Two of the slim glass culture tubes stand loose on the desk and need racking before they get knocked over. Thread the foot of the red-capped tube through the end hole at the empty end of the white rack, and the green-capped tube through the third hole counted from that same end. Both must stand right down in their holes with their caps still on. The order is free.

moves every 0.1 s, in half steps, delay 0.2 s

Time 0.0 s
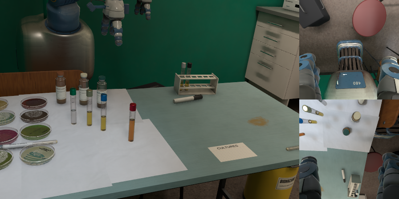C525 R472567514500600500467500594115t500428616i515570617m485570617e428467557 L497572665500600500533500406114t500572616i515429617m485429617e434476680

hold
R500504500 L500504500
R500514500e500516500 L500514500e500516500
R500528500e498532501 L500530500e498532501
R500542500e500542500 L500542500e500542500
R499550498e503544498 L500548500e503544498
R497552500e505544496 L500550500e504544499
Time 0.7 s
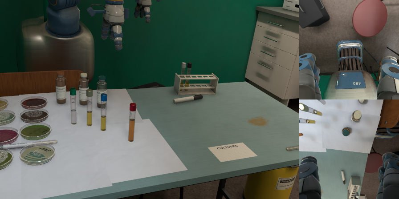C525 R472572514500600500467500594115t500428616i515570617m485570617e428471557 L497577665500600500533500406114t500572616i515429617m485429617e434480680

R498544501e502540499 L499544498e503542500
R501538502e500538500 L498538501e500538500
R500536500e500538500 L498536501e497538500
R499536498e498540501 L500536500e498538501
R500536500e498540501 L499536498e498540501
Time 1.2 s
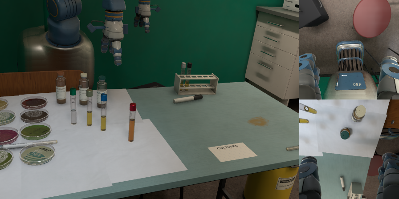C525 R472585514500600500467500594115t500428616i515570617m485570617e428482557 L497590665500600500533500406114t500572616i515429617m485429617e435492680

R500540500e500540500 L500540500e500540500
R500540500e500540500 L500540500e500540500
R500532500e497538502 L500532500e496538501
R500518500e494528505 L500518500e493528500
R498504501
